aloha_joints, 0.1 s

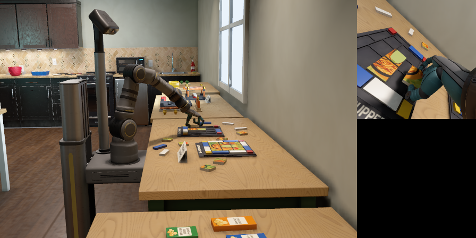R joints -44 11 2 110 -43 36 81, 421 292 48, 1 12 -99, 100 -6 0, 28, tips 13 12 91, 13 68 91, 5 37 53. Torso joints 452. Base. Camera 256 -1680 476, 4 98 -19, 100 -4 -1
[-0.770, 0.185, 0.035, 1.927, -0.742, 0.635, 1.420, 0.35, 0.013, 0.012, 0.091, 0.013, 0.068, 0.091, 0.005, 0.037, 0.053, 0.452, 0.000, 0.000, 0.000]

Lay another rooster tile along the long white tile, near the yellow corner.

[-0.816, 0.232, 0.051, 1.898, -0.782, 0.659, 1.498, 0.16, 0.013, 0.017, 0.090, 0.014, 0.063, 0.090, 0.005, 0.037, 0.053, 0.452, 0.000, 0.000, 0.000]
